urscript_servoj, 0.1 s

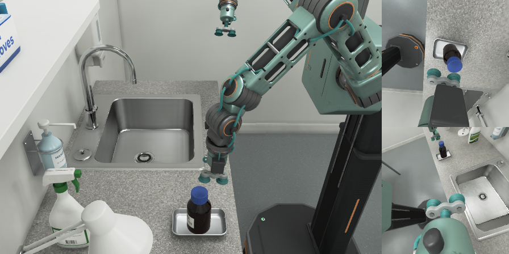R joints 142 56 60 124 34 -35 99, 443 -142 379, 11 70 -71, 99 -13 2, 40. L joints 145 19 -12 107 10 -28 61, 513 430 191, 9 4 -100, 100 -4 9, 40. Torso joints 791. Camera 584 1135 861, -1 -82 -58, -100 1 1
servoj([2.4777, 0.9752, 1.0497, 2.1618, 0.5934, -0.6082, 1.7245]) # right
rq_move(0) # right
servoj([2.5299, 0.3359, -0.2038, 1.8688, 0.1732, -0.4939, 1.0699]) # left
rq_move(0) # left
set_torso([0.791])

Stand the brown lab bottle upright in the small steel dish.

servoj([2.4764, 0.9727, 1.0496, 2.1597, 0.5927, -0.6075, 1.7247]) # right
servoj([2.6423, 0.3221, -0.2209, 2.0214, 0.1791, -0.3096, 1.0826]) # left
